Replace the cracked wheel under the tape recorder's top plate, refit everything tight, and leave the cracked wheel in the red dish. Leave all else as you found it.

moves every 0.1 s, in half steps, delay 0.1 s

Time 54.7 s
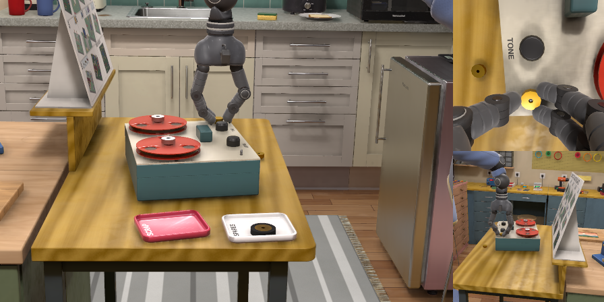C517 R497600658500600500402500483015t500480677i515519678m485516679e567483736

R501498498500400500500t500511496i500490497m500492497e505484491
R501498498500400500500t500511496
R500496497500400500500e503484490
R500498500500400500500
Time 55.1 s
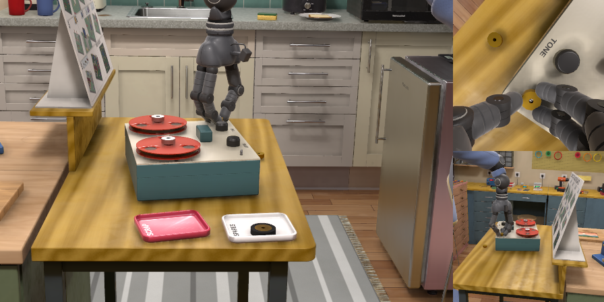C517 R496600658500600500436500423012t500482676i515517678m485516678e568479734

R500498497500400500500e503484490
R500498497500400500500
R500498497500400500500e504484488
R500498497500400500500
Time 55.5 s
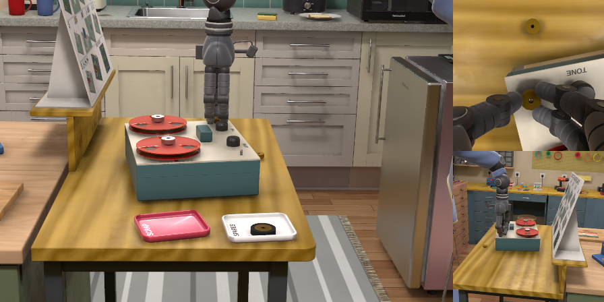C517 R496600658500600500503500400012t500482676i515517678m485516678e568475732

R500498497500400500500e503484487
R501498496500400500500
R501498496500400500500e503482487
R501498496500400500500
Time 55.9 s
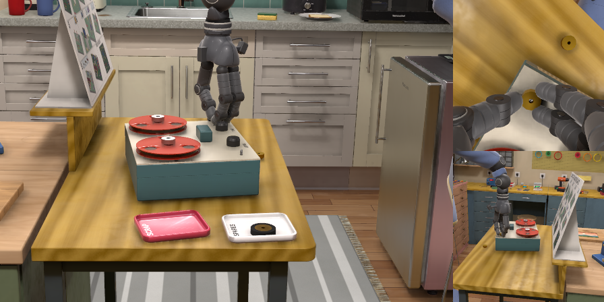C517 R495600658500600500569500427012t500482676i515517678m485515678e569471729

R501498496500400500500e504482485
R501498496499400502500
R502498497499400502500e504482485
R502498497500400500500
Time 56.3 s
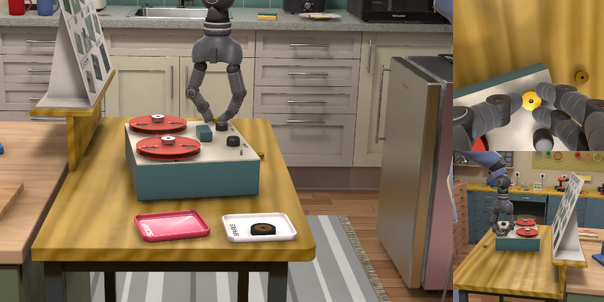C517 R495600658500600500600500491012t500482676i515517678m485515678e570467725

R504498495500400500500e503480480
R504498495500400500500
R502498497500400500500
R502498497500400500500e503480480
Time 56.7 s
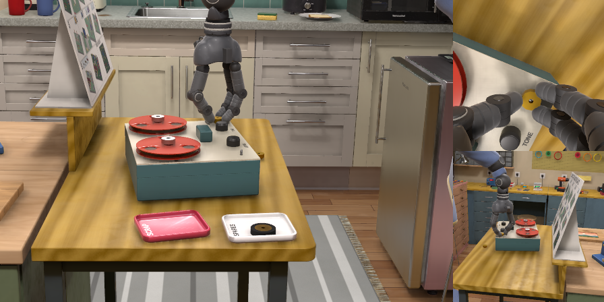C517 R496600657500600500580500560012t500482676i515517678m485515678e571462721

R502498497500400500500
R504498498500400500500e504480478
R504498498500400500500
R504498498499400502500e504480478
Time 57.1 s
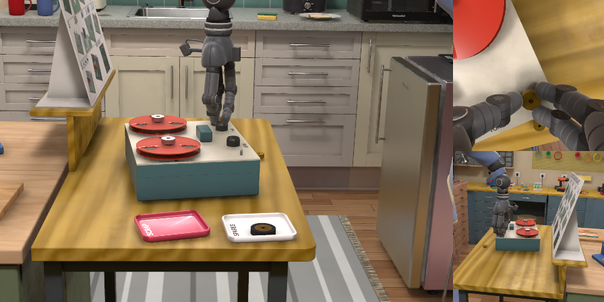C517 R496600657501600500520500598012t500482676i515517678m485515678e573457716

R504498498500400500500
R504498498500400500500
R503498500500400500500e504484475
R503498500500412500500
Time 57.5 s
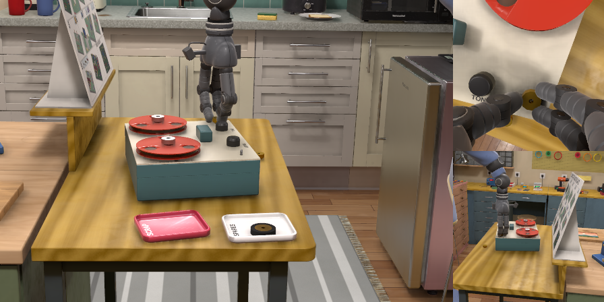C517 R496600657500600500450500587012t500482676i515517678m485515678e574453711

R501498498500448500500
hold
R501498498500498500500
hold
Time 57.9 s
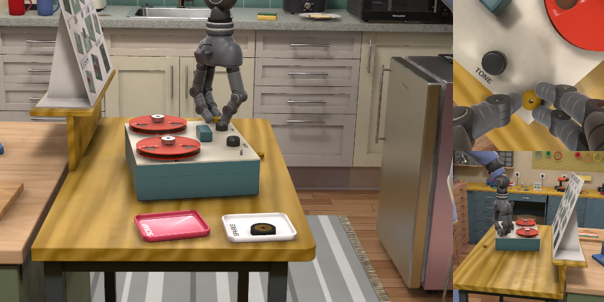C517 R497600657500600500420500560012t500482676i515517678m485515678e575450708

hold
R502498497500504500500t500507497i500494498m500495498
R502498497500506500500t500502500i500499500m500499500e493518520
R501498496500508500500t500499500i500501500m500501500e491524528
R501498496500514500500t500497500i500502500m500502500e489532537
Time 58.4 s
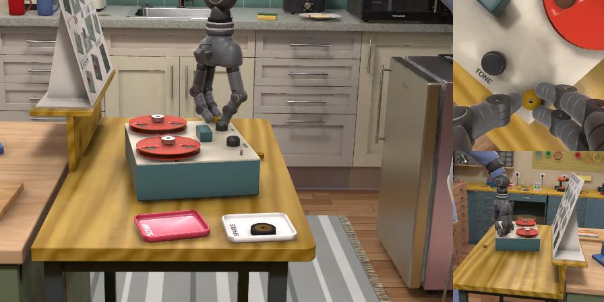C517 R497600657500600500421500561013t500482677i515518678m485516678e575451709

R501498496500546500500t500496500i500504500m500503500e480562565
R501498496500580500500t500496500i500504500m500504500e479568570
R498498499500598500500t500498500
R498496496502604501500m500503500
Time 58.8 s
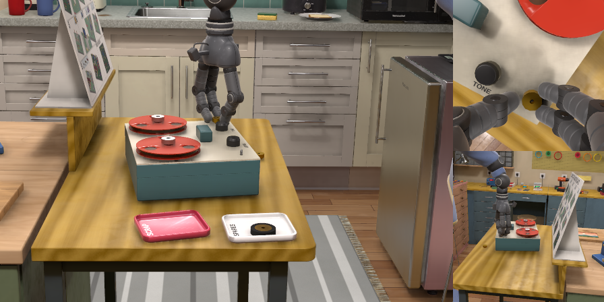C517 R497600657500600499444501583021t500477677i515521678m485520679e572461720

R499496494502604501500e491526518
R499496494500604500500
R498498499501604498500t500499500
R498498499500602500500e491524515
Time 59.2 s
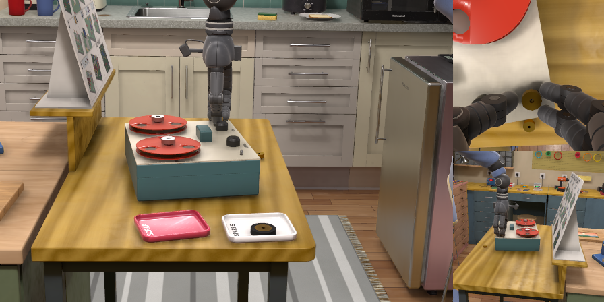C517 R496600657500600499516501599023t500477677i515522678m485522679e571467725

R500498500500602500500
R501496498502604501500
R500498500503602500500e491524515
R500498500500600500500
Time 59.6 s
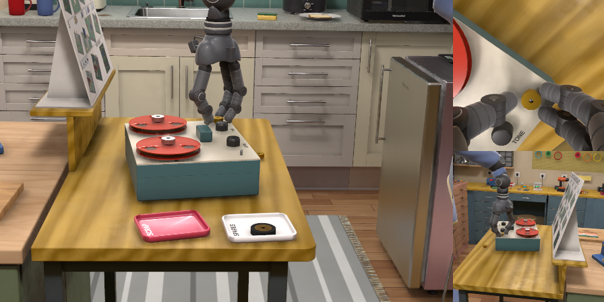C517 R496600657500600500579500561024t500476677i515522678m485523679e569471729

R500498500500600500500e495522516
R502498501500598500500
R503498500500598500500
R503498500500598500500e493522512
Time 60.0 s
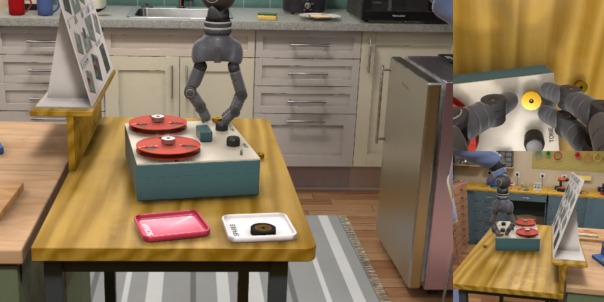C517 R495600658500600500600500494024t500476677i515522678m485523679e568475732

R503496500501598498500
R501496498501600498500
R504498498502600501500e495522514
R504498501502598501500
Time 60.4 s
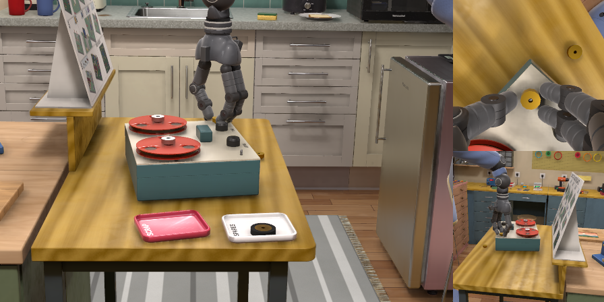C517 R495600658500600500571500430024t500476677i515522678m485523679e567480734

R504496498500598500500e497518510
R504498498500598500500
R502498497500598500500e495520509
R502498497500598500500
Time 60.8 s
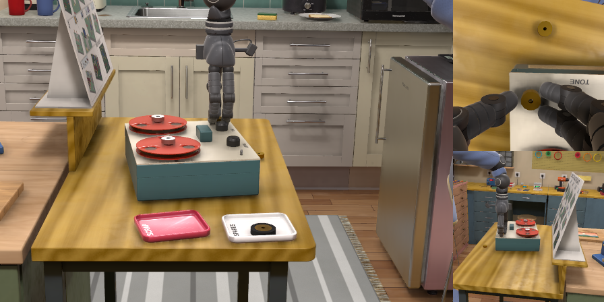C517 R496600658500600500508500400024t500476677i515522678m485523679e567483736

R504498498500600500500e495518509
R505498496500600500500
R504498495500598500500
R504500495500598500500e492520507
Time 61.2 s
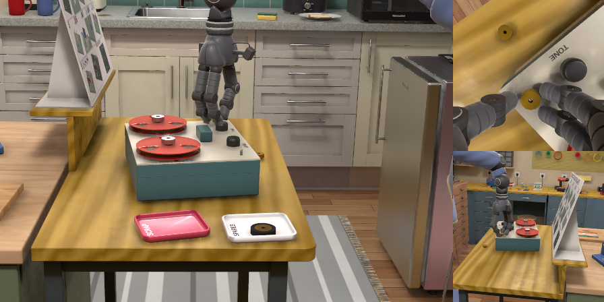C517 R496600658500600500440500420024t500476677i515522678m485523679e566486738

R502498494500598500500
R504498495500598500500e494516505
R502498497500570500500
R502498497500532500500
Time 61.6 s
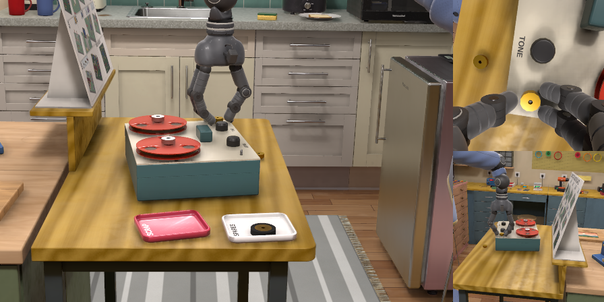C517 R497600658500600500402500478024t500476677i515522678m485523679e564490739

hold
hold
R501498498500496500500t500502500i500497500m500497500e501496496
R501498498500494500500t500506500i500494500m500494500e505484491
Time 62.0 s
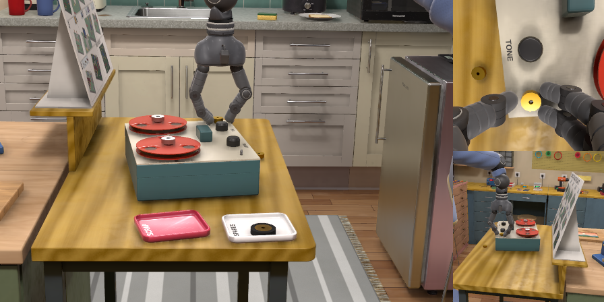C517 R497600658500600500400500492024t500476677i515522678m485523679e564490740

R502498497502494501500e506480489
R502498497500486500500t500505500i500494500m500494500e505482491
R501498498500456500500t500500499i500494500m500499500
R502498501500422500500t500503499i500497499m500497499e504488495
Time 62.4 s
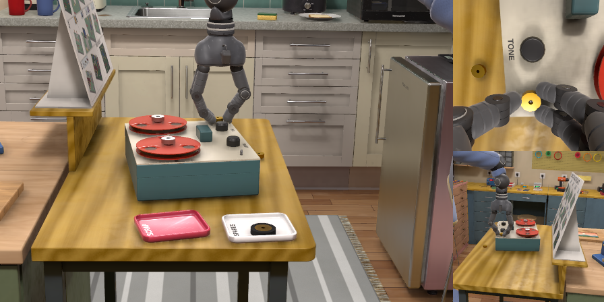C517 R497600658500600500401500486015t500480677i515518679m485518679e566486737

R502498501500404500500t500507497i500496497m500495497
R502498501500400500500t500511496i500494497m500493497e505488494
R500498500500404500500
R500496497500408500500e505484491
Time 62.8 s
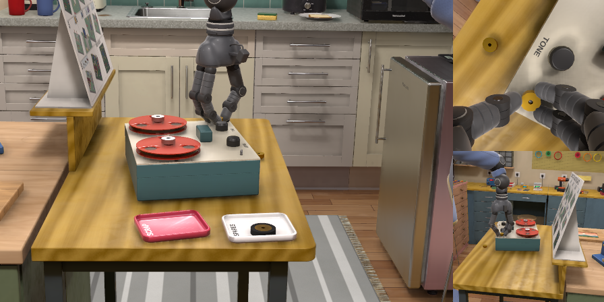C517 R497600658500600500428500431013t500481676i515517678m485517678e567483736

R498496499500408500500e500498497
R500496497500404500500
R500496497500402500500
R498496496502402501500e502488491
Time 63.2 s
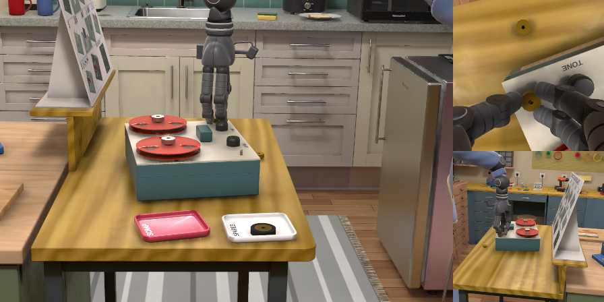C517 R496600658500600500487500401012t500482676i515516678m485517678e567481735

R498496496500402500500
R498496496500402500500e503484490
R498498496500402500500
R499496494500400500500e503482490
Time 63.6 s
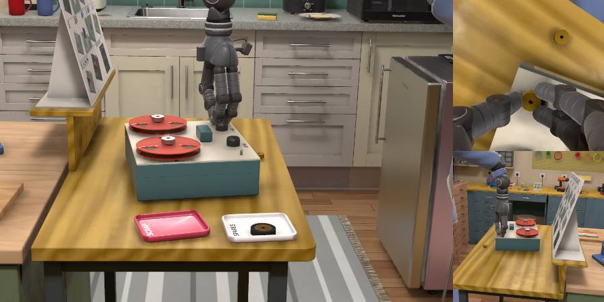C517 R496600658500600500555500417012t500482676i515516678m485516678e568478733

R501496496500400500500
R501496496499402502500e504484488
R502498494499402502500
R502496494500400500500e504482485
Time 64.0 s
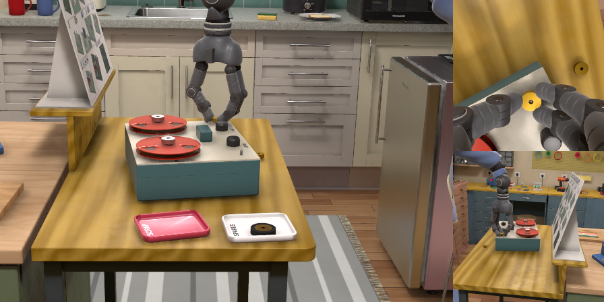C517 R495600658500600500596500473012t500482676i515517678m485516678e569474730

R502498494500398500500
R502498494500398500500e504482485
R504496495500398500500
R504496495500396500500e505480484
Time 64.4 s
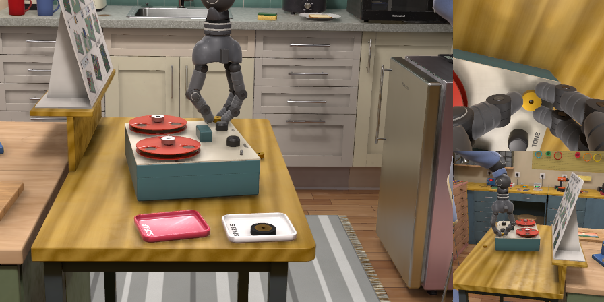C517 R495600657500600500589500545012t500482676i515517678m485516678e570469727

R504498495500396500500t500508497i500492497
R505496496500396500500e505480484
R505498496500396500500
R505498496498398499500e505480484
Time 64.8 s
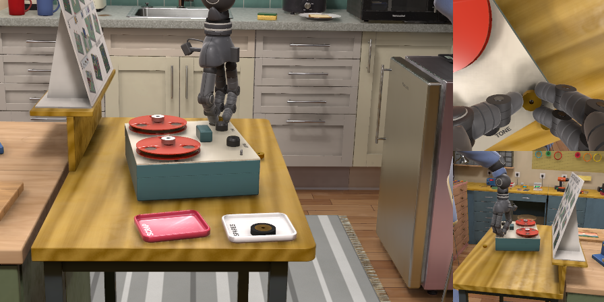C517 R496600657500600500535500594012t500482676i515517678m485516678e571464722

R504496498498398499500
R504496498500396500500e507478480
R506498499499396502500
R504496498500398500500e507480480
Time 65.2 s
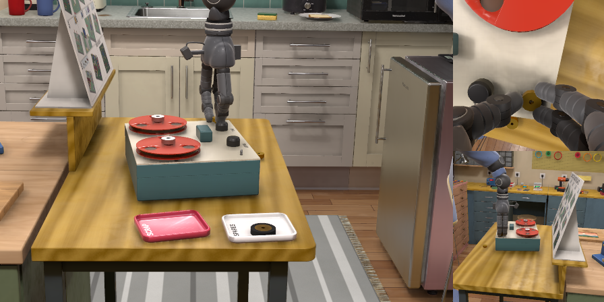C517 R496600657501600500462500592012t500482676i515516678m485516678e572459718

R503498500500422500500
R501498498500462500500
hold
Rt500505499i500495498m500496499
